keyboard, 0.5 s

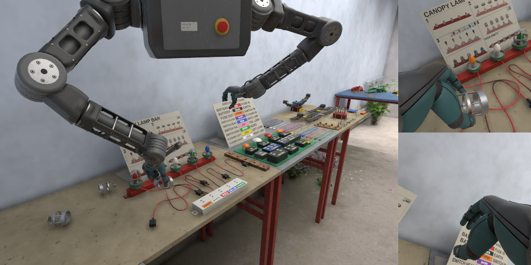R 147 262 1245, -27 82 51, -39 -58 72, 42, tips 15 18 124, 24 75 126, 6 75 125, -10 40 66. L -158 472 810, 22 96 15, 63 -2 -77, 29, tips 14 -16 124, 15 -75 125, 6 -45 63, -10 -43 56. Base. Camera 588, -1 32 95, 100 2 0

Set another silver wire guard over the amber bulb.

R> x1 L> a5 r26 w38 k9 e9 j14 x15
